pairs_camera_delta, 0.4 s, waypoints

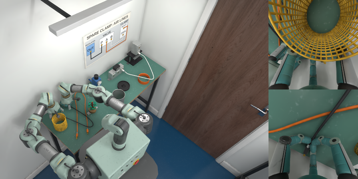R -521 136 1586, -14 62 78, -51 63 -59, 3, tips 0 -15 132, 3 2 132, -9 5 130. L -569 177 1482, -4 50 86, -39 79 -48, 4, tips 0 15 133, 2 -3 133, -10 -6 131. Base. Camera 2188, 14 -61 -78

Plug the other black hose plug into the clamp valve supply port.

R: position x=+8 y=-25 z=-31 rotation rx=-0.1 ry=+0.0 rz=+0.0 grip=-3 thumb thumb_x=+0 thumb_y=+7 thumb_z=-4 index index_x=-11 index_y=-7 index_z=-8 middle middle_x=+8 middle_y=-5 middle_z=-6 | L: position x=+6 y=-21 z=-28 rotation rx=+0.0 ry=+0.2 rz=+0.0 grip=-4 thumb thumb_x=+0 thumb_y=-6 thumb_z=-3 index index_x=-7 index_y=+6 index_z=-7 middle middle_x=+4 middle_y=+3 middle_z=-3 | base forward=+0 left=+0 turn_left=+0.0
